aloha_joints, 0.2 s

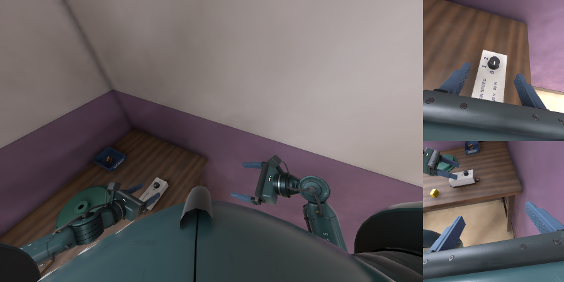R joints -22 7 7 135 -124 79 -57, 327 -125 185, 44 71 -55, 87 -49 6, 110. L joints -14 66 -39 120 -18 -18 -114, 355 234 78, 69 -41 -59, -50 -86 1, 80. Torso joints 494. Base. Camera 108 -6 640, 66 -5 -75, -7 -100 0
[-0.245, 1.157, -0.684, 2.088, -0.321, -0.318, -1.990, 0.73, -0.389, 0.121, 0.124, 2.364, -2.162, 1.382, -0.989, 1.00, 0.494, 0.000, 0.000, 0.000]

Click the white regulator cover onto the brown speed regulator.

[-0.531, 1.269, -0.444, 2.209, -0.461, -0.313, -1.825, 0.73, -0.389, 0.122, 0.124, 2.364, -2.162, 1.382, -0.989, 1.00, 0.494, 0.000, 0.000, 0.000]
